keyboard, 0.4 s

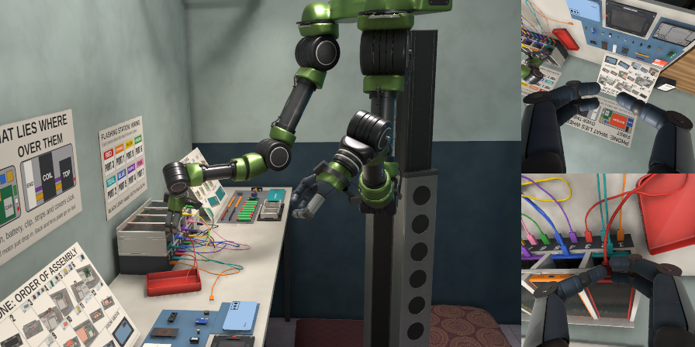R -313 590 1711, -19 97 11, -11 9 -99, 3, tips 0 -10 129, 12 10 130, -12 10 131. L 64 340 1093, -68 68 28, -13 26 -96, 20, tips 0 19 129, 12 -18 130, -12 -18 131. Base. Camera 735, -1 23 97, 100 3 0

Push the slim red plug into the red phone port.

R> a2 x3 L> x1
